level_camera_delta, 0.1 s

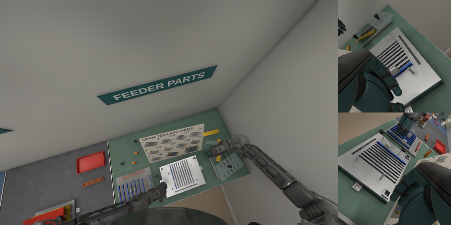R 297 850 35, 0 100 0, -93 0 -38, 42, tips 15 19 124, 21 75 125, 4 76 125, -12 76 122. L -57 899 -189, -4 100 7, -96 -2 -29, 12, tips 15 -33 124, 21 -60 125, 4 -60 125, -13 -61 122. Base. Head 0 69. Camera 992, 0 93 36, 100 0 0

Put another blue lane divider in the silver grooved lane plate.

R500500500t501500499i500500499m500500500r500500500 L449501484495500504501t500500500i500500500m500500500r500500500 B500500500 E500499
